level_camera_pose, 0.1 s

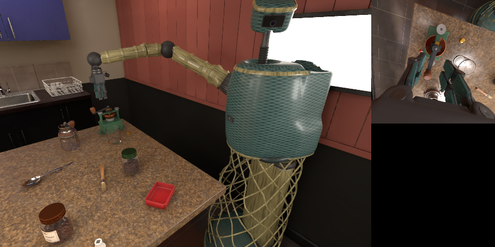R -558 375 1270, 0 100 -1, 66 0 -75, 44. Base. Camera 637, 0 41 91, 100 0 0
R361594567500600499566500425044 B500500500

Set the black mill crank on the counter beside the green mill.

R361596567501600501566500425032
